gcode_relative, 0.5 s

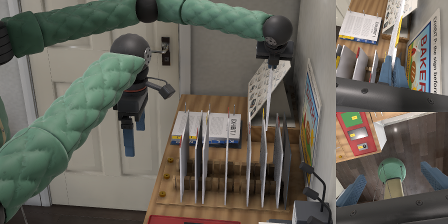R 625 -148 487, 0 0 -100, 0 -100 0, 110. L 961 437 450, 0 64 -77, 100 -4 -3, 4. Base. Camera 868 -1155 1081, -14 88 -46, 99 15 -2

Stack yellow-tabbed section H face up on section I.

T1 G91 G1 X-0.5 Y2.2 Z0.5
T2 G91 G1 X-89.6 Y75.6 Z-2.0 A1.1 B17.8 C-21.7 S0.5
